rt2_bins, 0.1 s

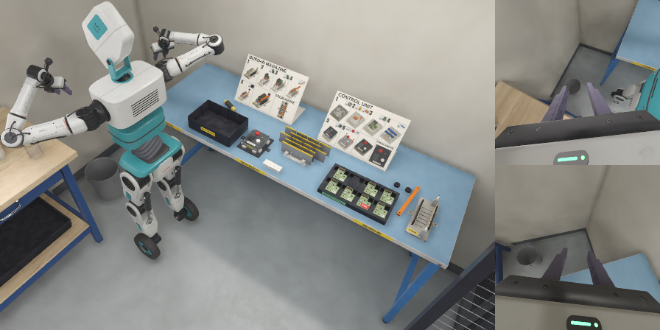R 343 -475 229, 54 -20 -82, -34 -94 1, 50. L 366 159 321, 33 -47 -82, -82 -57 0, 48. Base. Camera -1257 878 1505, 37 -56 -74, -81 -59 4

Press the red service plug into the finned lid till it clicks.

1 128 128 128 128 128 128 154 128 128 128 128 128 128 160 128 128 128
